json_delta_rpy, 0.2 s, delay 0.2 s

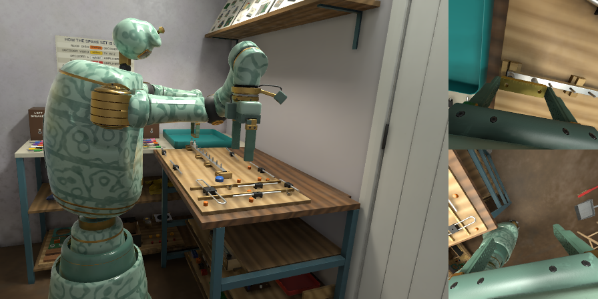R 412 -390 271, 0 0 -100, 0 -100 0, 110. L 424 636 116, 0 0 -100, 17 -99 0, 83. Base. Camera 207 -1095 440, 22 95 -23, 98 -21 6

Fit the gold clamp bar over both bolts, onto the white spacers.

{"left": {"position": {"x": -2.7, "y": -0.3, "z": -3.3}, "grip": 0.67}}
